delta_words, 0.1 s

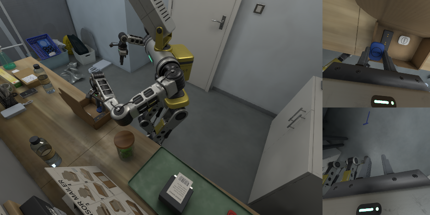R -290 713 1192, -17 98 -5, -31 -1 95, 30. L -325 725 670, -9 98 -15, -82 1 58, 37. Base. Camera 1602, 5 72 69, 100 -7 0

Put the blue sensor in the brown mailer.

R right 0 tipaway 0 L left 49 down 13 away 45 tipaway 0 close 10 B500500500
